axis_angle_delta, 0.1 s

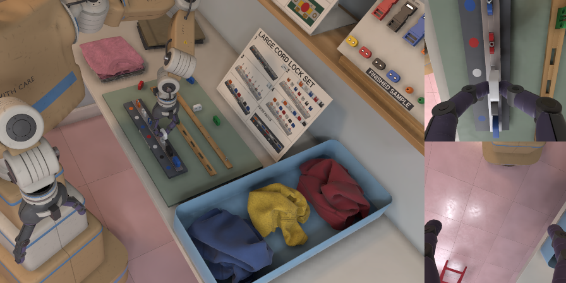R 388 -130 350, 0 0 -100, 0 100 0, 126, tips 0 -74 146, 0 74 147. L 208 410 83, 0 0 -100, 33 94 0, 5, tips 0 10 145, 0 -11 146. Base. Camera 812 -316 1153, -33 57 -75, 77 63 14

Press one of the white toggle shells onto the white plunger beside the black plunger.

right position: 0.0 0.0 0.0; rotation: 0.72 -0.67 0.17 0.1
left position: 0.0 -0.3 -0.2; rotation: -0.90 0.43 0.07 0.2; gripper: 0.0; thumb: 0.0 -1.9 -1.0; index: 0.0 2.8 -1.6
base: 0.0 0.0 0.0
